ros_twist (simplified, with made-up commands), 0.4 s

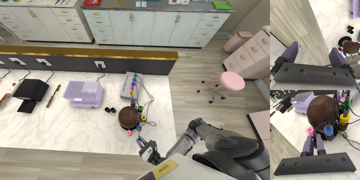R 174 -37 195, 88 26 -40, 20 -96 -18, 13. L 300 470 480, 0 0 -100, 42 -91 0, 94. Base. Head -26 64. Camera 216 -27 821, 40 -19 -90, -44 -90 0

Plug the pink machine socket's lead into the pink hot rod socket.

right_twist: {linear: {x: 0.094, y: 0.070, z: 0.082}, angular: {x: -0.14, y: -0.84, z: 0.16}}
right_gripper: {position: 0.000}
left_twist: {linear: {x: 0.000, y: 0.000, z: 0.000}, angular: {x: 0.00, y: 0.00, z: 0.00}}
left_gripper: {position: 0.094}
cmd_vel: {linear: {x: 0.000, y: 0.000}, angular: {z: 0.000}}
head: {pan: 0.00, tilt: 0.00}
